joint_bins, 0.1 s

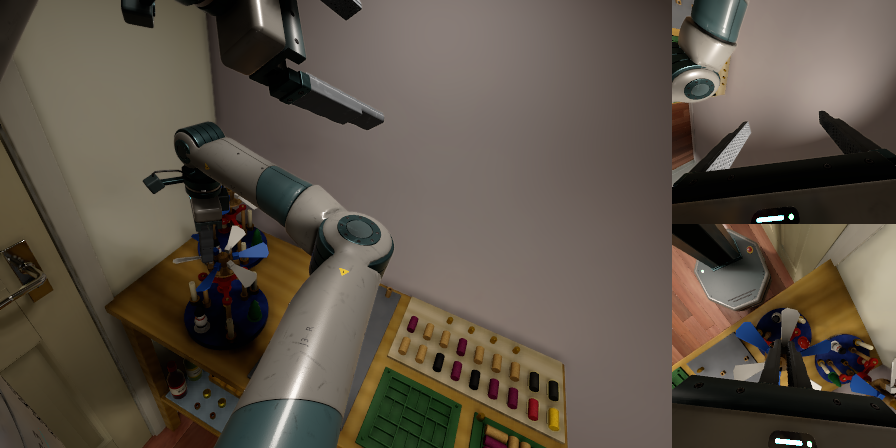R joints 88 -15 -85 78 -90 93 -57, 482 248 1037, -6 3 -100, 50 87 0, 12. L joints 135 18 -76 117 77 -94 46, 518 -38 1504, 87 -20 -44, 46 65 61, 128. Torso joints 766. Base. Camera 163 -259 1610, 66 40 -63, 60 -79 12

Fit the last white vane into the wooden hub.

128 128 128 128 128 128 128 0 128 128 128 128 128 128 128 255 128 128 128 128
